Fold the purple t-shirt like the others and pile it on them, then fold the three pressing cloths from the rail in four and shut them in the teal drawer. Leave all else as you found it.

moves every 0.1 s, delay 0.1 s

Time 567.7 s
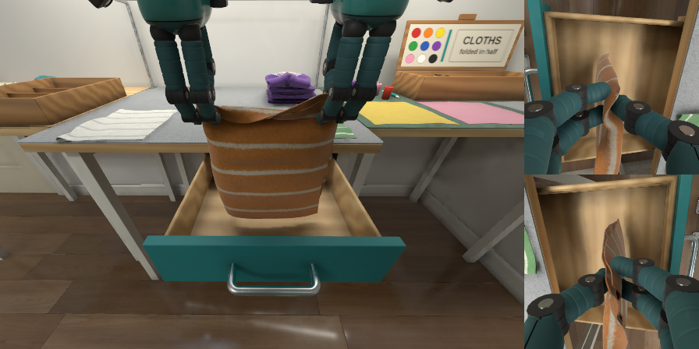C535 R523518311500598521499521402000t500496646i512507646m488507647e597463290 L482520311500598520501480598000t500507643i512491645m488492646e408461293 E500535

hold
hold
hold
hold
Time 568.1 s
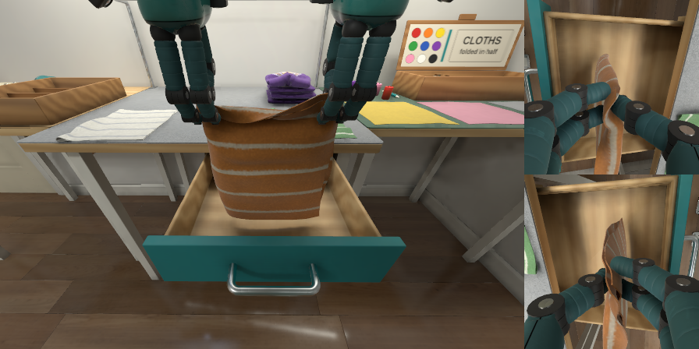C535 R523518311500598521499521402000t500496646i512507646m488507647e597463290 L482520311500598520501480598000t500507643i512491645m488492646e408461293 E500535

hold
hold
hold
hold
hold
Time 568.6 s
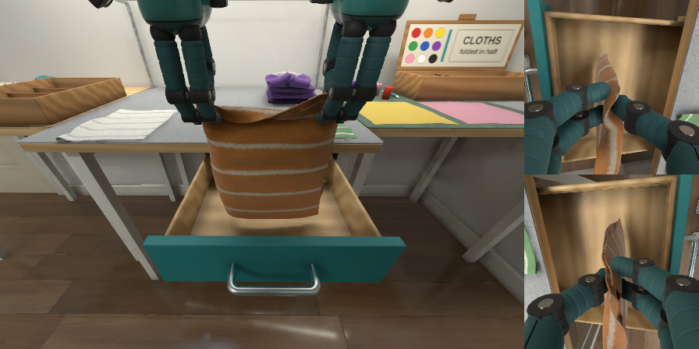C535 R523518311500598521499521402000t500496646i512507646m488507647e597463290 L482520311500598520501480598000t500507643i512491645m488492646e408461293 E500535

hold
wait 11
R500505501 L500505502
R500511503 L500511504
R500515505 L500515505
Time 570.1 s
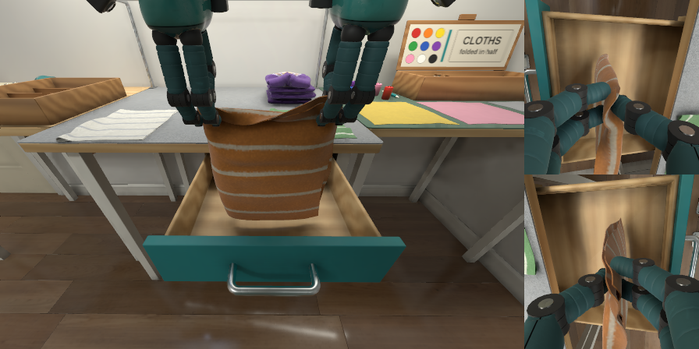C535 R523520311500598521499521402000t500496646i512507646m488507647e597464290 L482522312500598520501480598000t500507643i512491645m488492646e408463293 E500535

R500515506 L500514506501500500500
R500514508501500500500 L500514508
R500513510502500500500 L500513511502500500500
R501513514503500500500 L500513514503500500500
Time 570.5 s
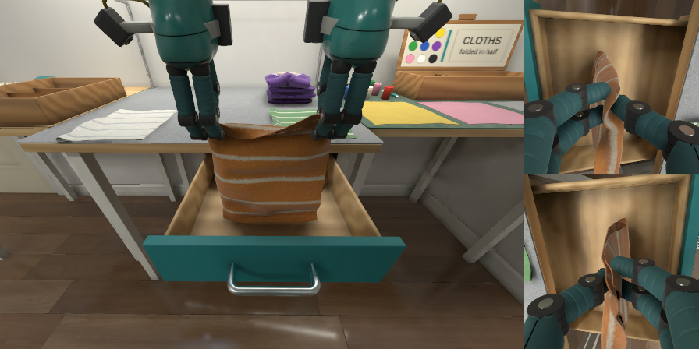C535 R523527315500598522499522402000t500496646i512507646m488507647e596468291 L482528315500598522501478598000t500507643i512491645m488492646e408466293 E500535

R500514517503500500500 L499514517503500500500
R500514518503500500500 L499515518503500500500e502505500
R500515518503500500500 L500515518503500500500e502504501
R500516518503500500500e497506501 L500515519503500500500
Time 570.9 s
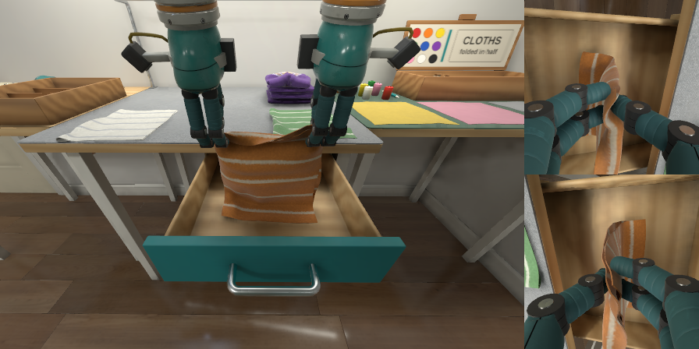C535 R523533322500597526499526403000t500496646i512507646m488507647e595471291 L482534323500597526501474597000t500507643i512491645m488492646e410469294 E500535

R500518518503500500500e497506501 L499516519503500500500
R499515519505500501500 L499515519505500499500
R500517517505500500500 L499517517505500500500
R500516516505500500500 L500516516505500500500
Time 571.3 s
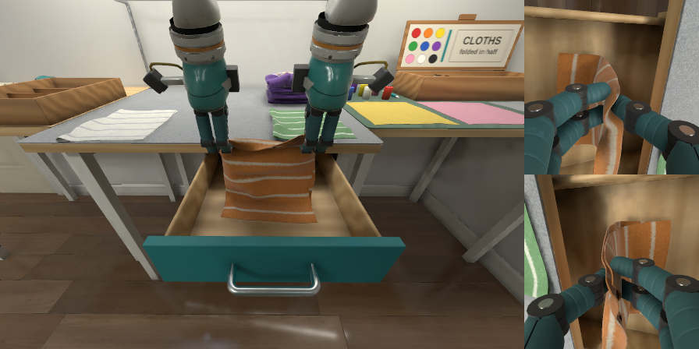C535 R522540330500595532499532405000t500496646i512507646m488507647e594474291 L482542331500595531501469595000t500507643i512491645m488492646e411473294 E500535

R500515515505500500500 L500515515506500500500
R500514514505500500500 L500515514505500500500
R500512513505500500500 L500513513505500500500
R500512513505500500500 L499511513505500500500
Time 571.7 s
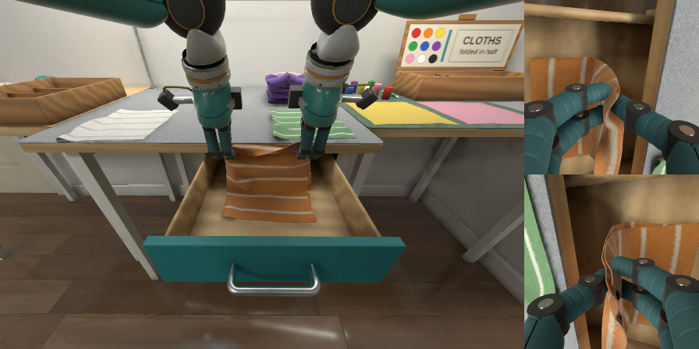C535 R522546337501592538499538408000t500496646i512507646m488507647e592478291 L482548337500592538501462592000t500507643i512491645m488492646e413477294 E500535

R500512511504500500500 L500511511504500499500
R500511510503500500500 L500510511503500499500
R500509509503500500500 L499509509503500500500t500488494
R500505506 L499505505
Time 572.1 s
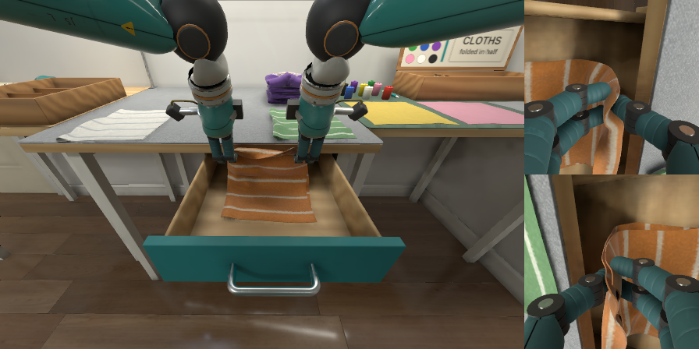C535 R522551342501590543499543410000t500496646i512507646m488507647e591481291 L482552342500590543501457590000t500507643i512491645m488492646e414480294 E500535

L500502501
hold
hold
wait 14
R500503496501500500500 L500503496501500500500
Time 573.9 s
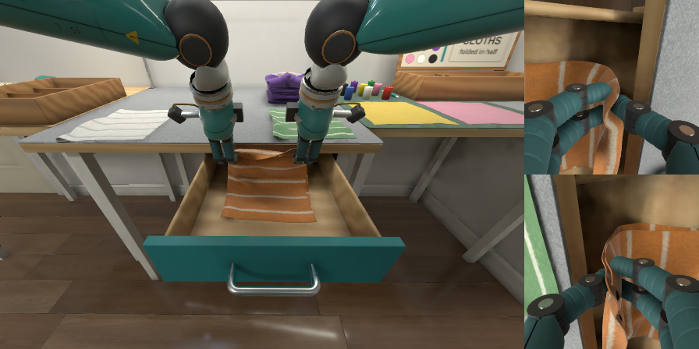C535 R522551342501590543499543410000t500496646i512507646m488507647e590481291 L482553343500590544501456590000t500507643i512491645m488492646e414480294 E500535

R500506492502500500500 L500506492502500500500
R501508490 L500508490
R500508489502500501500 L500508490502500500500
R500510488502500500500 L500510488502500500500
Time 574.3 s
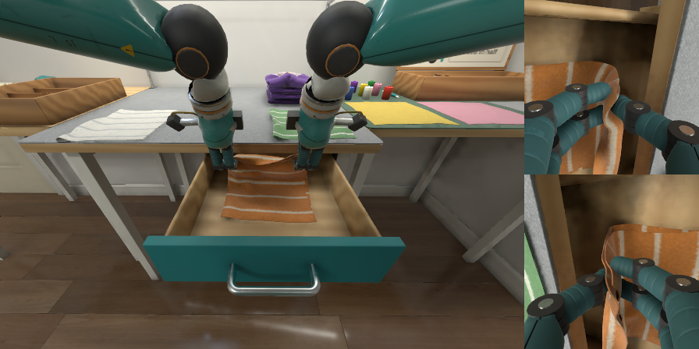C535 R522554338500589546499546411000t500496646i512507646m488507647e592483290 L482556339500589546501454589000t500507643i512491645m488492646e413483293 E500535

R501511487502500500500 L500512487502500500500
R500513487503500500500 L500514487502500500500
R500515487503500500500 L500516487503500500500
R500516487502500500500 L500516487503500500500e500510497
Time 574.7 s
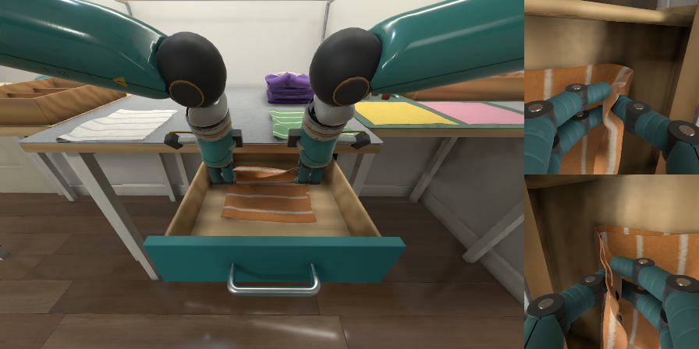C535 R522560332500587549499549413000t500496646i512507646m488507647e593488288 L482562333500587549501451587000t500507643i512491645m488492646e412487291 E500535

R500515488503500500500 L500515487503500500500e501509497
R500516488503500500500 L500515489503500500500
R500515489503500500500 L500515490503500500500
R501514491503500500500 L500515491502500500500
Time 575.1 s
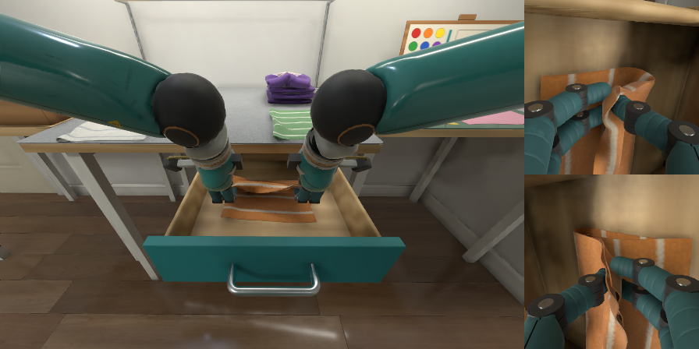C535 R522567327500585553499553415000t500496646i512507646m488507647e593493286 L482568328500585553501447585000t500507643i512491645m488492646e412492289 E500535

R501512493 L500512493502500500500
R500511494502500500500 L500511494502500500500
R500510495502500500500 L500510494502500500500
R500507496 L500507496
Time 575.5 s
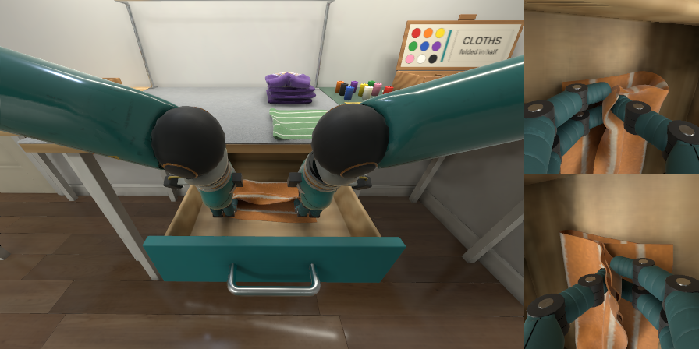C535 R523572325500583555499555417000t500496646i512507646m488507647e592497284 L482573325500583555501445583000t500507643i512491645m488492646e413496287 E500535

L500502499
hold
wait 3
R500499500t500515492i500491496m500488494 Lt500491495i500507497m500507496
Rt500499497i500503499m500501498 L500499500t500503500i500496500m500497500
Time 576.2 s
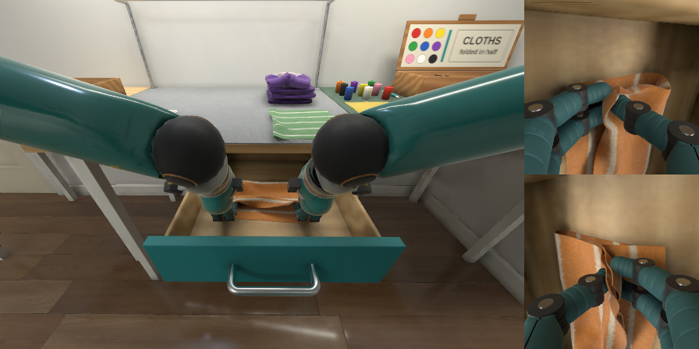C535 R522572324500583555499555417000t500495646i512507646m488508647e592498284 L482574325500583556501444583000t500507643i512491645m488492646e413497287 E500535

R500499500t500482499i500516500m500515499 L500499499t500517502i500485501m500484501
R500498499t500477500i500520501m500520500 L500498499t500522502i500481501m500481501
Rt500477501i500519501m500520501 L500498499t500519502i500483501m500483501
R500498499t500487500i500510500m500511500 L500498499i500491500
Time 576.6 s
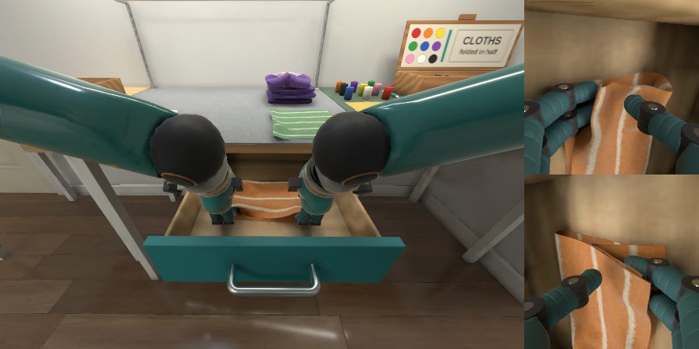C535 R523571324500583555499555417031t500476646i512524647m488524647e592497284 L482573325501583556501444583032t500526645i512476646m488477646e412497287 E500535

R500498498t500495500i500504500 L500499498t500503500i500495501m500493501
R500498498499500500500i500502500 L500499498499500500500
R500498499 L500499498i500497501m500494501
R500498499 L500498498i500497501m500495500
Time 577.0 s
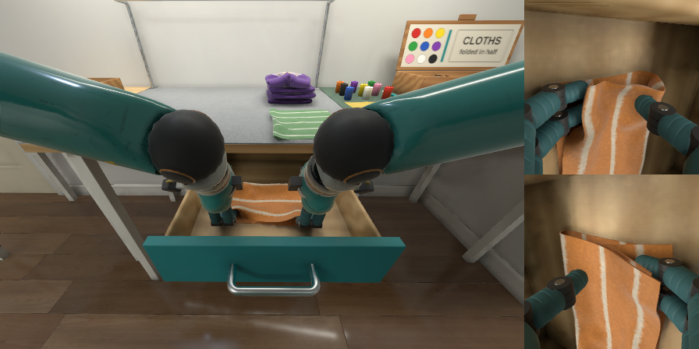C535 R523571323500584555499555416040t500470646i512528646m488528646e593497284 L482572324501584555501445584039t500529645i512472647m488473647e412496287 E500535

R500498499
R500498499 L500499499i500499500
L500499500i500501499
R500499499 L500499500
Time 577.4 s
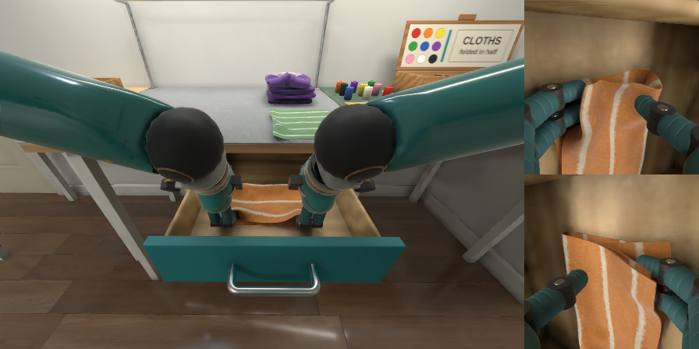C535 R522570323500584555499555416041t500471646i512528646m488528646e593497284 L482571323501584555501445584041t500529645i512471647m488469646e412496287 E500535

R500499499499500500500 L500499500i500501500m500500501
Lm500502500
Lm500503500
hold
hold
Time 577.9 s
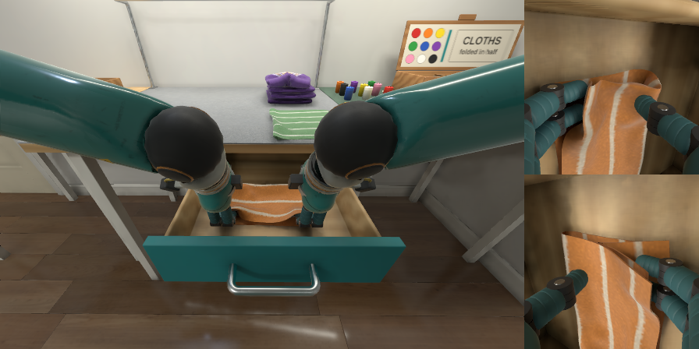C535 R522570323500584554499554416041t500471646i512528646m488528646e593496284 L482571323501584555501445584040t500529645i512472647m488471647e412496287 E500535

hold
R500497495497500500500 L500497495496500500500
R500493490494500500500 L500493490493500500500
R500486489493500500500 L500486488492500500500e497486505
R501481490492500500500 L500481489492500500500e497483506
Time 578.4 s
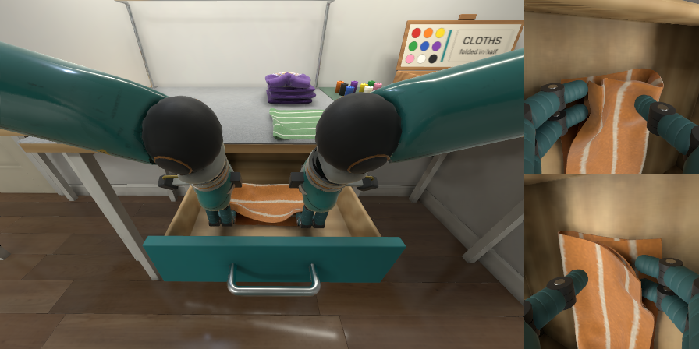C535 R523568320500587549499549413041t500471646i512528646m488528646e594494285 L482569320501587549501451587040t500529645i512472647m488472647e411493288 E500535

R500474494492500500500 L500474494493500500500e497481506
R500469498494500500500 L500469497494500500500e497479506
R500466503496500500500 L500466503495500500500
R500466508497500500500 L500466508
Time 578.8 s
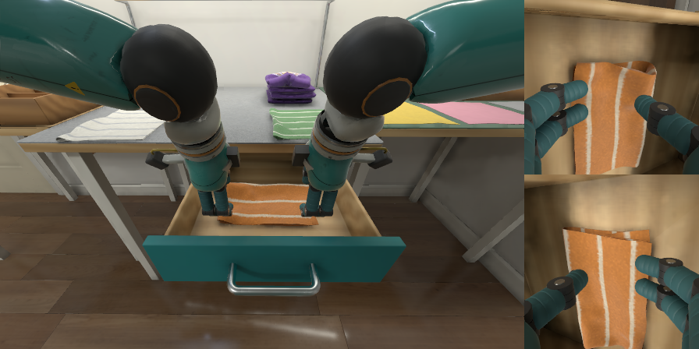C535 R523555317500591541499541409041t500471646i512528646m488528646e596485288 L482557318501591541501459591040t500529645i512472647m488472647e409483291 E500535

R499469509 L500469509498500500500
R500472508498500499500 L500472508
R500476507 L500475506
R500480506 L500479506499500500500
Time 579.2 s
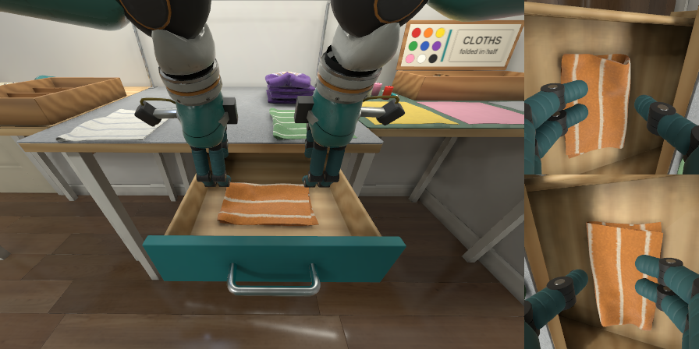C535 R523542321500593538499538407041t500471646i512528646m488528646e596477289 L482544322501592538501462592040t500529645i512472647m488472647e408476292 E500535

R500489503 L500489503
L500496501
R500500500
hold
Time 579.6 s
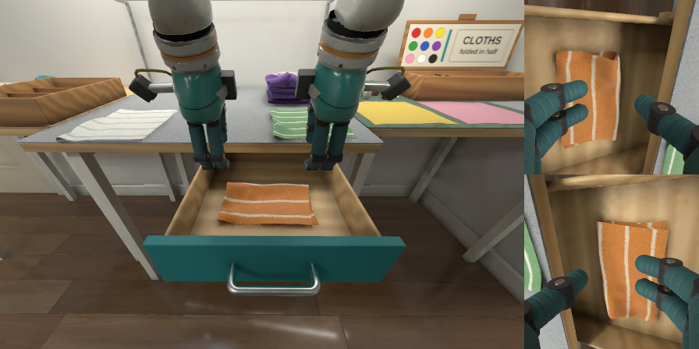C535 R523538322501593538499538407041t500471646i512528646m488528646e596476290 L482539323501593537501463593040t500529645i512472647m488472647e408474292 E500535

R501499501t500496500i500504500m500504500 L501500501t500504500i500496500m500496500
R507495507501500501500t500491500i500509500m500509500 L508496506502500501500t500509500i500491500m500491500
R514491513503500501500t500492500 L515491512503500501500
R521488518504500500500 L521488517504499500500e521493509
R523488520505500500500 L524488519505499500500
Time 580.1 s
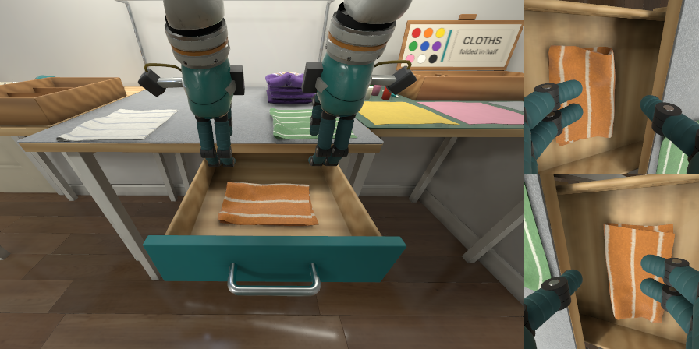C535 R527535326500592540499540408055t500463646i512535646m488536646e601473288 L486537326500592540501460592055t500536645i512464647m488464647e414473295 E500535

R525491524506500501500 L526491522506500500500i500499500m500499500
R527496526506500501500 L528495525507500500500
R528498528506500500500 L530497528507500500500
R527499528506500500500 L529499528506500500500
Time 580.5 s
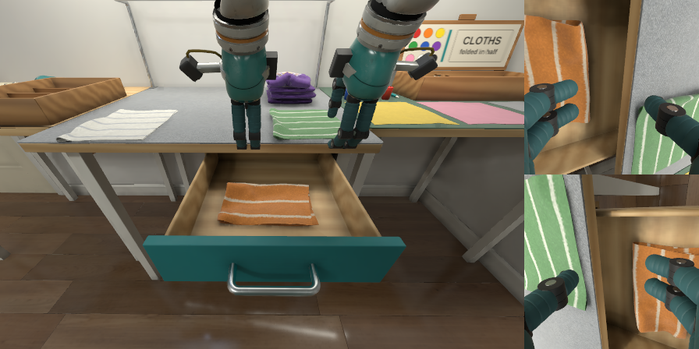C535 R538532337499588548499548412057t500462646i512537646m488537646e609470282 L498534337499588548501452588057t500538645i512463647m488463647e427473299 E500535

R525500527506500500500 L526500526506500500500
R522501525506500500500 L524500524506500500500
R519500522505500500500 L521500522505501500500
R516500518504500500500 L517500518504501500500
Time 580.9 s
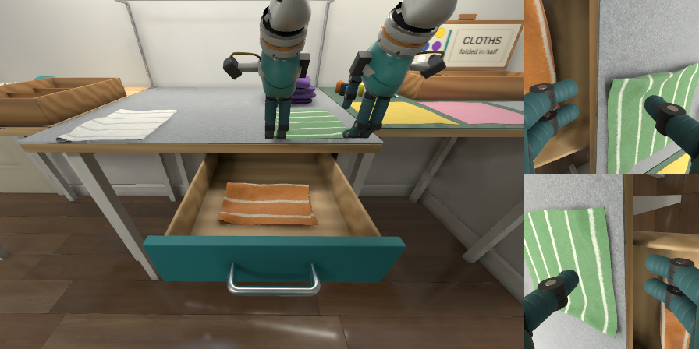C535 R549532348500584555499555416057t500462646i512537646m488537646e613470279 L509534348499583555501445583057t500538645i512463647m488463647e439474300 E500535

R509500510 L510499511
R503500503
hold
R500500500
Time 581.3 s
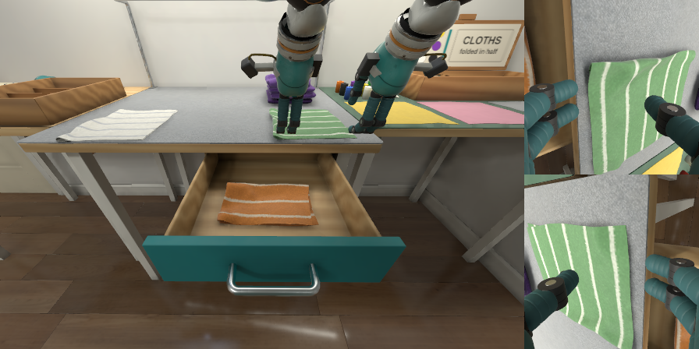C535 R552532352500582557499557418057t500462646i512537646m488537646e614470278 L513533352499582557502443582057t500538645i512463647m488463647e442474300 E500535

hold
hold
R501507504t500497500i500503500m500503500 L500507503t500504500i500497500m500497500
R502515509 L500514506
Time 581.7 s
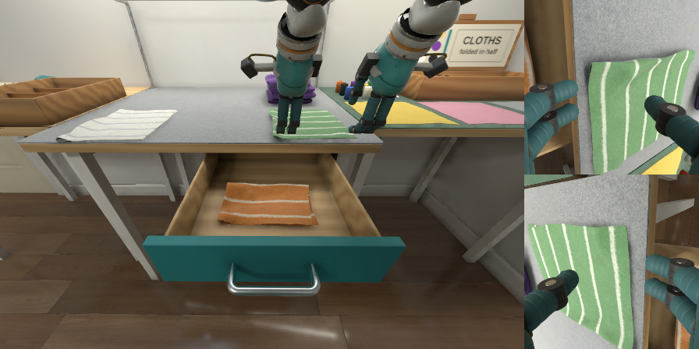C535 R552533353500582557499557418058t500462646i512537646m488537646e613470279 L513534352500582557502443582058t500538645i512463647m488463647e442475300 E500535

R503522511t500497500 L500520507t500503500
R502523510 L500523506
R501525505 L499525504
R501526501e495511502 L500525501
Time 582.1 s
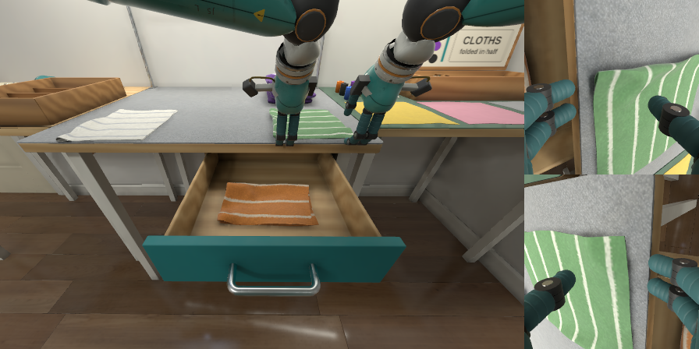C535 R553543357500582557499557418063t500459646i512539646m488540646e611476280 L513544355499582557502443582063t500541645i512461647m488461647e444480298 E500535

R501524500 L500523500
R500520500 L500520500e504507498
R500511500 L500511500
R500503500
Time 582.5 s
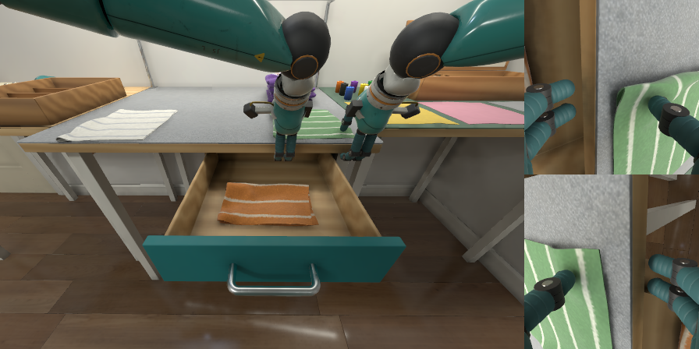C535 R553551357500582557499557418063t500459646i512539646m488540646e610479280 L513552355499582557502443582063t500541645i512461647m488460647e445483297 E500535

R500500500 L500500500
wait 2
R500501500 L500501500
L500502500
R500501500
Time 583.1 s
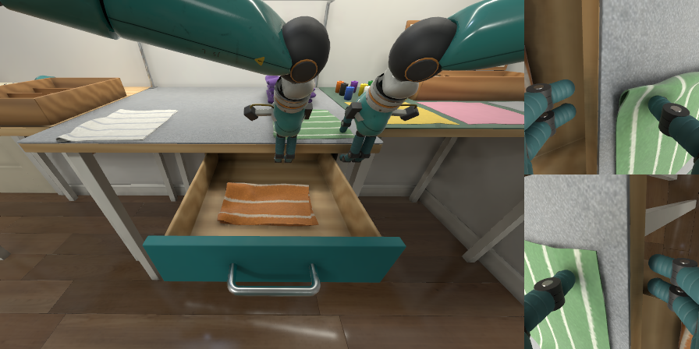C535 R553552357500582557499557418063t500459646i512539646m488540646e610480280 L513553355500582557502443582063t500541645i512461647m488460647e446484297 E500535

hold
hold
R500501500 L500501500
R500502500 L500502500
hold
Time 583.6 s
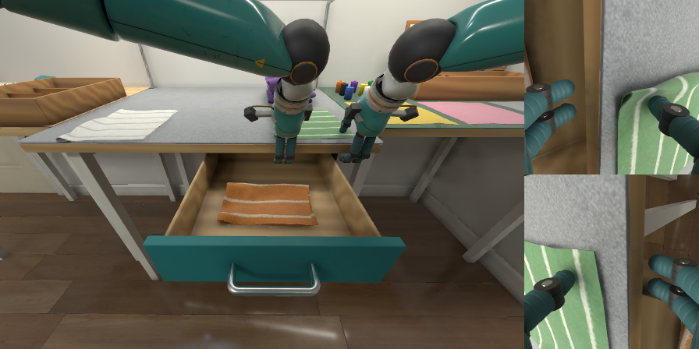C535 R553552357500582557499557418063t500459646i512539646m488540646e610480280 L513553355500582557502443582063t500541645i512461647m488460647e446484297 E500535

hold
hold
R500502500 L500501500
R500503500 L500502500
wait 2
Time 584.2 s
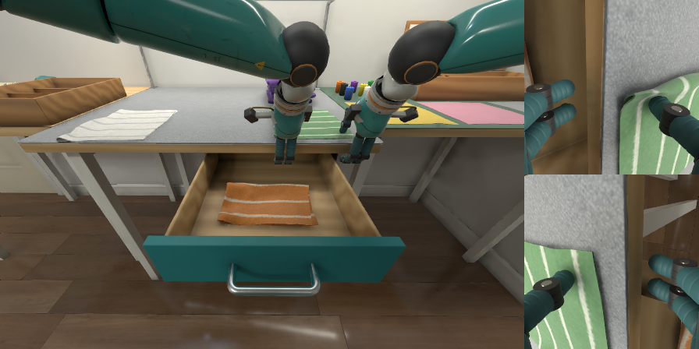C535 R553552357500582558499558418064t500458645i512539646m488540646e610480280 L513554355500582557502443582064t500542645i512461647m488460647e446484297 E500535

hold
R500502499 L500501499t500499500
R500502497 L500501497
R500502495t500502500 L500501496t500498500
R500502494 L500500495
